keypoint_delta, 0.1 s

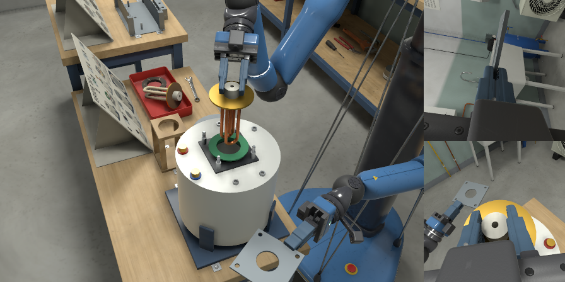R 48 526 716, -11 50 -86, -99 0 13, 32. L 181 777 484, -72 0 -69, 1 100 0, 5. Base. Camera 1691, 1 69 72, 100 -1 0

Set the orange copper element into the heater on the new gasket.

R500503502468500503532500495 L500499500500493501501502501
